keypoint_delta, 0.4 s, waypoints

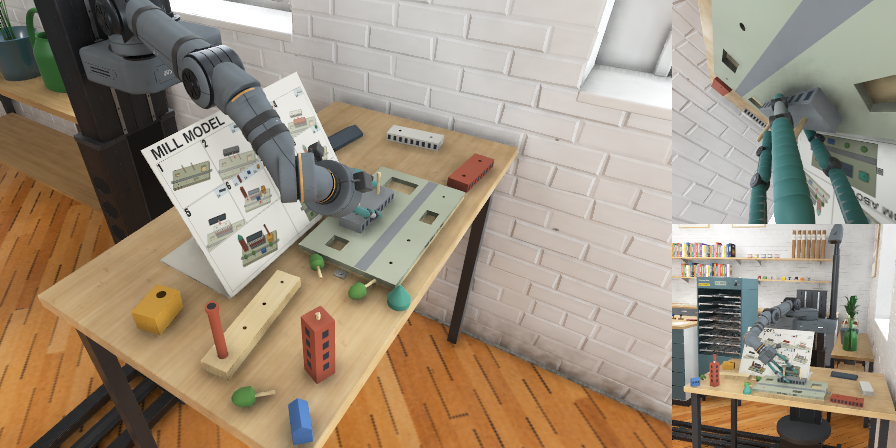R 63 595 848, 43 62 66, -32 79 -53, 63. Base. Camera 650, 0 61 79, 100 0 0

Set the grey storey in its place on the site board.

R501499501502493507495509494
